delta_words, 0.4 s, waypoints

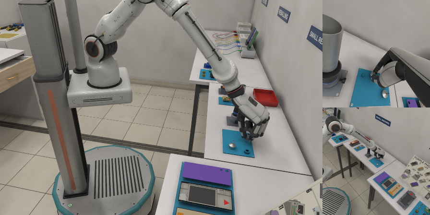R 375 585 757, 1 100 -1, 87 -1 -49, 0, tips 21 52 176, 23 82 177, 9 62 101, -14 57 90, -30 56 81. Camera 621, 1 52 85, 100 -3 0

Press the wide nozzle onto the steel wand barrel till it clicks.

R up 30 away 1t501506499i501495499m500500497r500501496l500501498
